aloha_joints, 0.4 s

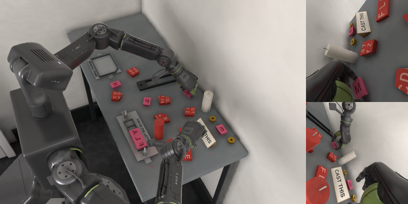R joints 97 66 -99 124 44 -35 33, 511 -171 110, 50 4 -86, 61 69 39, 34, tips 15 13 125, 15 80 126, 6 44 74, -10 40 66, -22 39 59. L joints 95 30 -107 73 99 -36 -33, 642 108 20, 32 13 -94, -39 92 0, 23, tips 15 -20 124, 15 -73 125, 6 -43 69, -10 -41 61, -21 -40 55. Torso joints 293. Base. Camera 78 -719 1116, 27 59 -76, 91 -42 0
[1.657, 0.522, -1.861, 1.278, 1.731, -0.633, -0.570, 0.24, 0.015, -0.020, 0.124, 0.015, -0.073, 0.125, 0.006, -0.043, 0.069, -0.010, -0.041, 0.061, -0.021, -0.040, 0.055, 1.689, 1.148, -1.732, 2.173, 0.770, -0.617, 0.576, 0.35, 0.015, 0.013, 0.125, 0.015, 0.080, 0.126, 0.006, 0.044, 0.074, -0.010, 0.040, 0.066, -0.022, 0.039, 0.059, 0.293, 0.000, 0.000, 0.000]

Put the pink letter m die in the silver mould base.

[1.687, 0.519, -1.886, 1.280, 1.763, -0.631, -0.575, 0.08, 0.017, -0.043, 0.119, 0.018, -0.051, 0.119, 0.006, -0.043, 0.065, -0.010, -0.041, 0.058, -0.021, -0.041, 0.052, 1.689, 1.148, -1.732, 2.173, 0.770, -0.617, 0.577, 0.35, 0.015, 0.013, 0.125, 0.015, 0.080, 0.125, 0.006, 0.044, 0.074, -0.010, 0.040, 0.065, -0.022, 0.039, 0.059, 0.293, 0.000, 0.000, 0.000]
